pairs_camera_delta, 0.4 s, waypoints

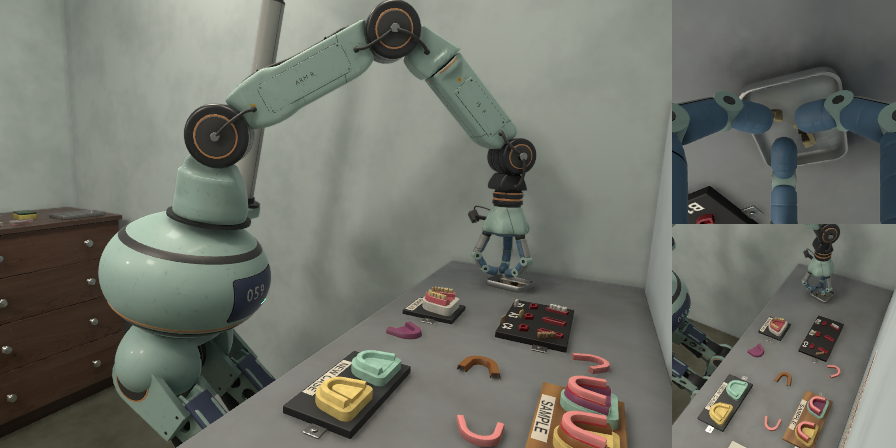R 355 109 965, -2 99 16, 100 2 0, 18, tips 0 -17 133, 15 8 133, -15 9 133. Base. Camera 1008, 2 -99 -16

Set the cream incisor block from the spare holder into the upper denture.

position x=-8 y=-30 z=-40 rotation rx=+0.4 ry=+17.7 rz=+2.4 grip=-2 thumb thumb_x=+0 thumb_y=+1 thumb_z=+0 index index_x=-1 index_y=+0 index_z=+0 middle middle_x=+1 middle_y=-1 middle_z=+0
